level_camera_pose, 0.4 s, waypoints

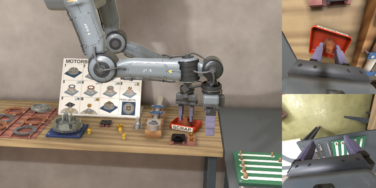R 236 558 1451, 0 100 0, 11 0 99, 94. L 214 725 1995, 0 100 0, -94 0 35, 38. Base. Camera 775, 0 29 96, 100 0 0
R559640613500600500511500599094 L553681749500600500406500535038 B500500500

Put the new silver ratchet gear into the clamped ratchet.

L553674749
